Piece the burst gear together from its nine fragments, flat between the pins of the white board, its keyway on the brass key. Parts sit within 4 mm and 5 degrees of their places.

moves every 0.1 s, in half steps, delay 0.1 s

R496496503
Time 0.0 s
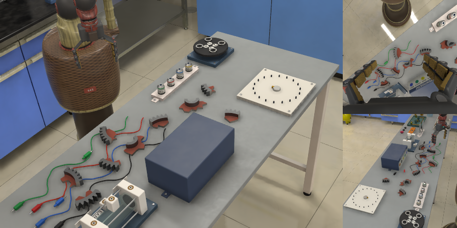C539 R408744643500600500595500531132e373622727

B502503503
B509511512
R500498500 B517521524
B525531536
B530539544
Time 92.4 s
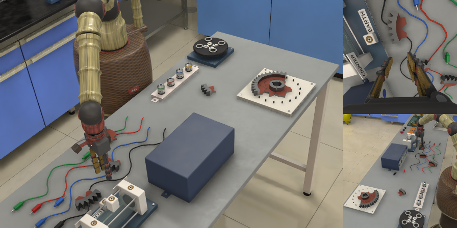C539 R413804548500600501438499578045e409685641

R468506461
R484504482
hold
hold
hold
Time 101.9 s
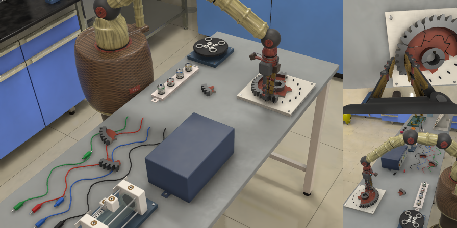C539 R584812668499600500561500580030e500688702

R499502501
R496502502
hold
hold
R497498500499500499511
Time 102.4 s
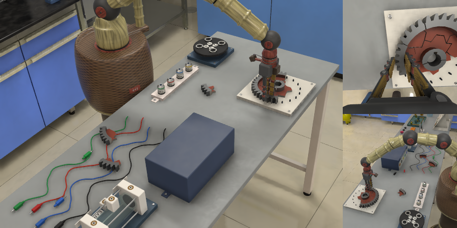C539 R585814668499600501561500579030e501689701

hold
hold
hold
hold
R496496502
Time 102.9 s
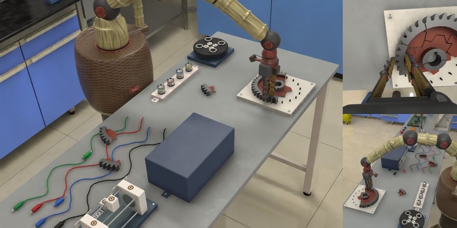C539 R585815668500600500561500579034e501689701

hold
hold
R496490502
R496476502
R494462500500500500525
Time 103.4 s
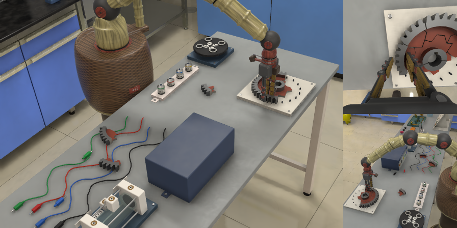C539 R584814668500600500561500579041e501689702

R489456500
R470460496
R439466491
R405478486
R379486481500498500500
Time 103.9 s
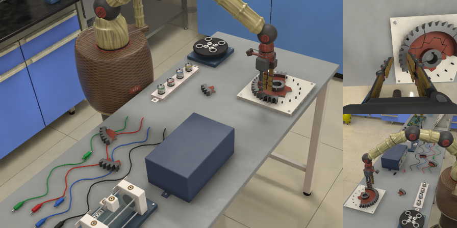C539 R579806667500600500561500580049e496679702

R367490480501496501500
R364494480500494503500
R364498480500494503500
R365500482
R365498479501496501500
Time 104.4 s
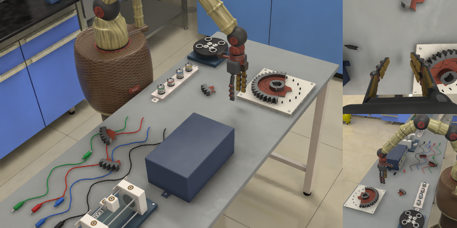C539 R546804662500600500558500582066e479662699

R366496475501494501500
R368496467500494503500
R368496462499496501500
R370498456499496501500
R372498449500494503500
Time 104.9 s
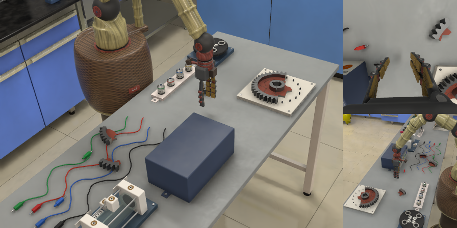C539 R513804654501600500554499584066e461652695

R376498442500494503500
R380496435500496503500
R384496428499496501500
R388496420499494501500
R392496416
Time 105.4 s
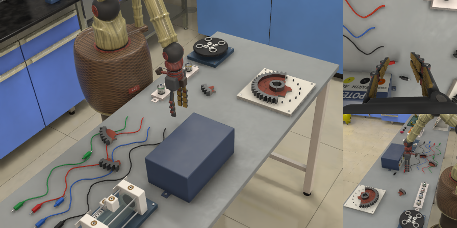C539 R482804639501600501551499586066e445649687

R396496412500496503500
R400496405497494503500
R405496400497494503500
R409496396499496501500
R410496394499496501500
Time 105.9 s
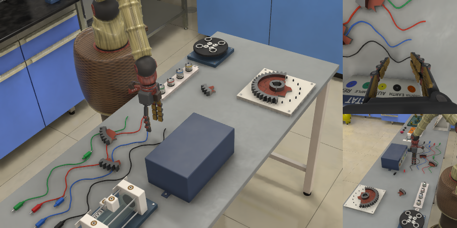C539 R456804616500600501546499589066e432652675

R411496393499494501500
R411498396
R414498399497496503500
R422500408
R435500421
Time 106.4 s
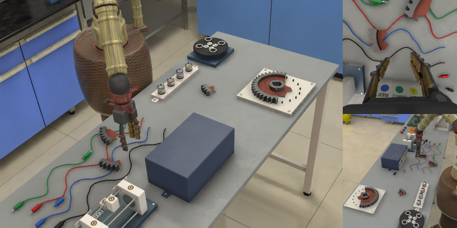C539 R434804589500600502543498590066e420660661

R451504442
R468506461
R487504485
R498498496
hold
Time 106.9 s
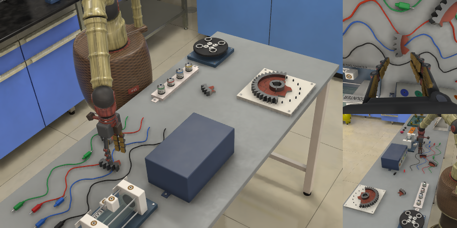C539 R422806575500600501542499591066e414667654

hold
R480508506500498500480
R462522511
R454536514
R462542511
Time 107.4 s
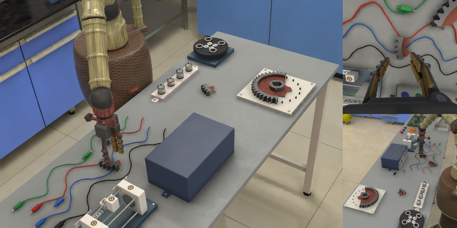C539 R419808576500600501542499591066e412668653

R478542509
R493536504500500500462
R500520503
hold
hold
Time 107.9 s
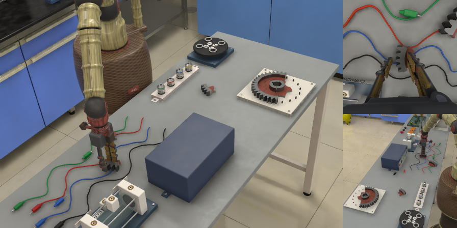C539 R414818576500600501542499591042e410674650

hold
hold
R501492501
R501480501499500501495
R503464503
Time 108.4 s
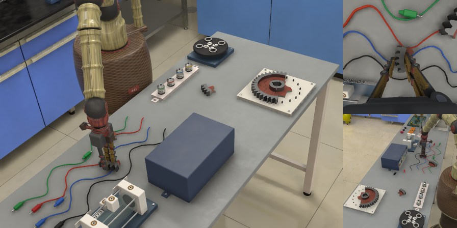C539 R413819577500600501542499591030e410674650

R502452504
R504444510
R516440527
R535438547500496500500
R557450577500492500500
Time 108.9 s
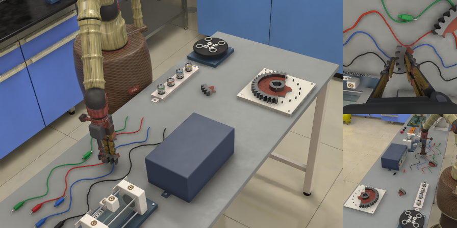C539 R415808578500600500542500591029e411666655

R570466598501488499500
R576484609503486500500
R576492606501484499500
R576496606501484499500
R576496606501484499500
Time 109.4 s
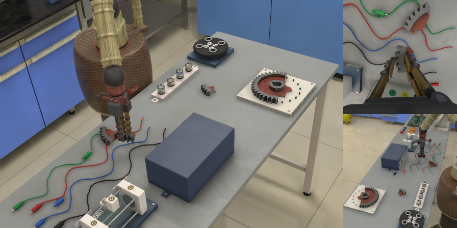C539 R432801602499600500532501595029e419653670

R579496606503484500500
R580496607503482500500
R586496601501482499500
R591496596501484499500
R599496584501484499500
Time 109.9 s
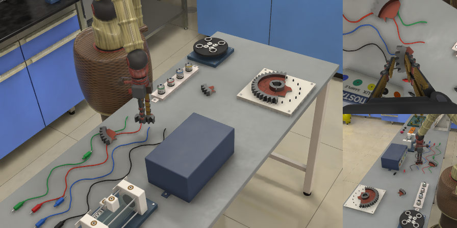C539 R452801628499600499518501598029e429645684

R606496574501482499500
R613496558503482497500
R618496544503484497500
R626496524501484499500
R629494507501484499500
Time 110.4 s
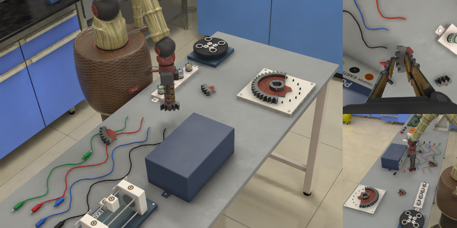C539 R479801646499600500503500600029e443645693

R629494490501484499500
R625494476501484496500
R622494462500482497500
R619492454500482497500
R616492445500484497500
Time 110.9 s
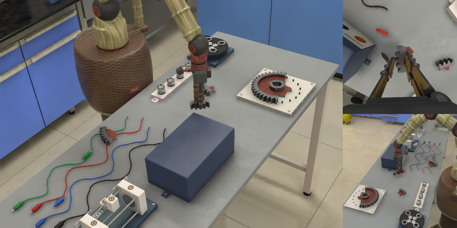C539 R512800643498600500489499599029e460653691

R613492440500484497500
R610494437499484499500
R612492438497484497500
R610492440498484496500
R608492440498486496500
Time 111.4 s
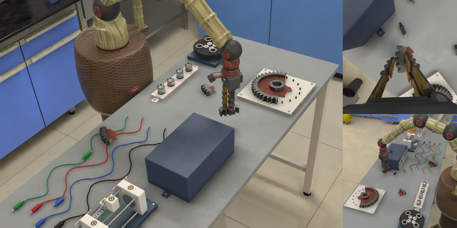C539 R542800628498600501474499597029e476669683

R598496444499490499500
R588498451499494499500
R569502463
R546504475
R521502487
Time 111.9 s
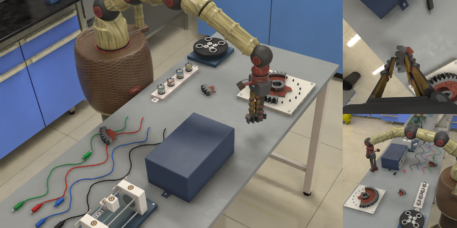C539 R566800616498600501466499594029e489693676

hold
hold
hold
hold
hold
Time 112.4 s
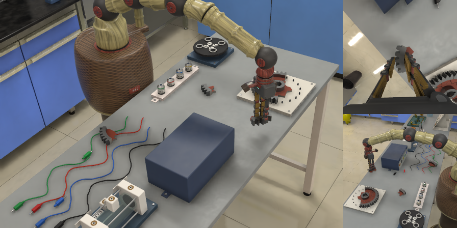C539 R570801613499600500466500594029e490698675

R494496500
R492494500
hold
hold
R494494503
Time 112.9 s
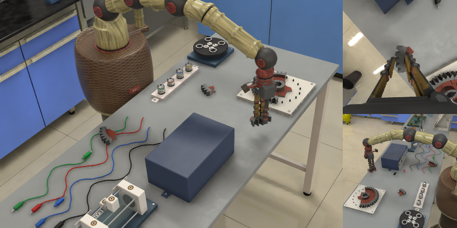C539 R570801613499600500467499594029e490698675

hold
B499501500
B498506500
B495514499
B491522498
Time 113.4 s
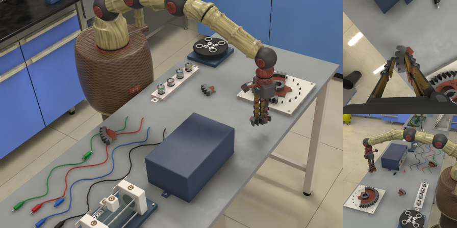C539 R570801614499600500467499594029e491698675

B488530498
B486536498
B484542497
B482546496
B480549496
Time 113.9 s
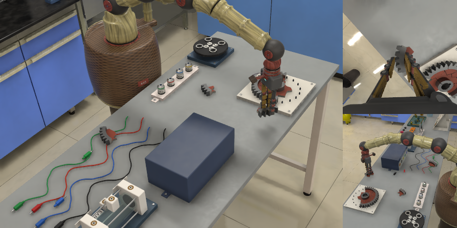C539 R581801628499600500467500595029e500697689

B480551497
B480552497
B480551497
B481549497
B482545497
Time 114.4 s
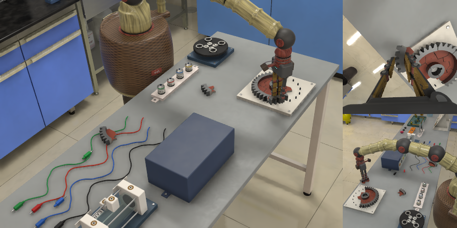C539 R595801649499600500469499595029e516698710

B484540497
B486534497
B489528498
B492521499
B495513499
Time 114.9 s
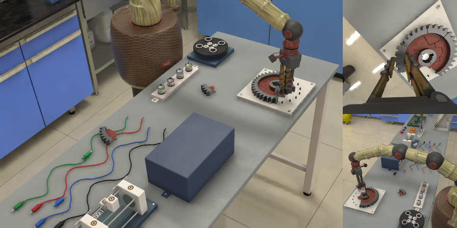C539 R606801663499600500469500595029e527697725

hold
hold
hold
hold
hold
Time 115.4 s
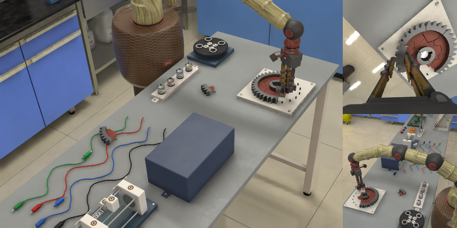C539 R606801664499600500470499595029e529698728

hold
hold
hold
hold
R497502497
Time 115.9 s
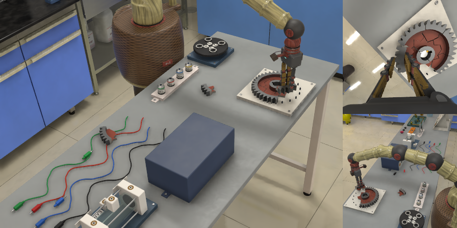C539 R607801664499600500470500595029e529697728

R501510496500498500500
R501516496
R499516499499498499500
R497508500
R495498503
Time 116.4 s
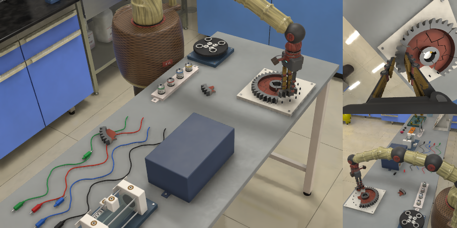C539 R608806663499600500468500595029e530702727

hold
hold
hold
hold
hold
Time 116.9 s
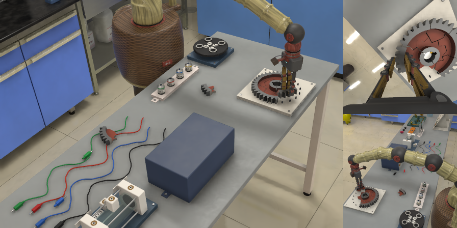C539 R608806663499600500468500595029e530702727

R495492503
hold
hold
hold
hold
R497496503
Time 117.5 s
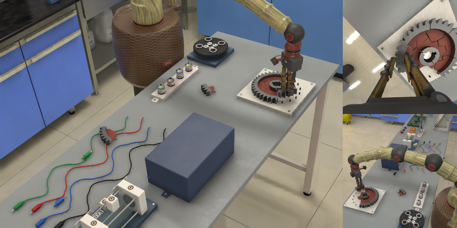C539 R608806663499600500468500595029e530701728

R499498501500502500500
R500500503500504500500
R501500501
R499500501
R497500500
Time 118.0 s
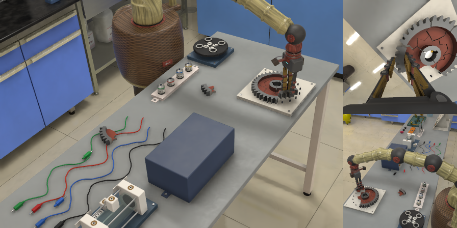C539 R609807663499600500470500595029e531703727

R495502503
R495500503
R495502503
R495504503
R493506505
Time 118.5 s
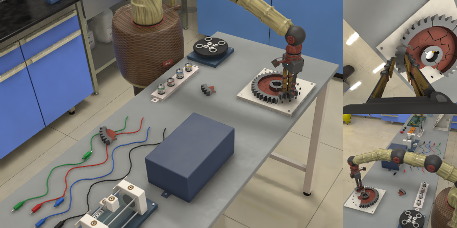C539 R609809663499600500470500595029e531704727

R493506505
R493504505
R495504503
R495504503
R496504502
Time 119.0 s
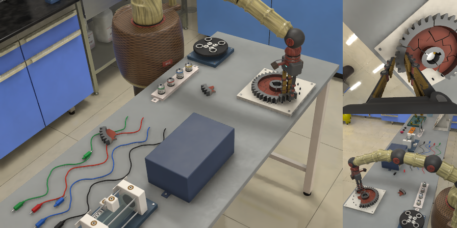C539 R608812663499600500470500595029e531705727

R496502502
R496502502
R496502502
R496504502
hold
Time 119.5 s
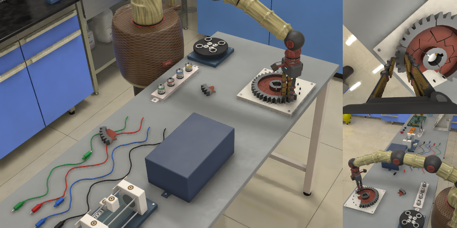C539 R608814663499600500470500595029e531707727

R496498502
hold
hold
R496498502499498499511
hold
hold
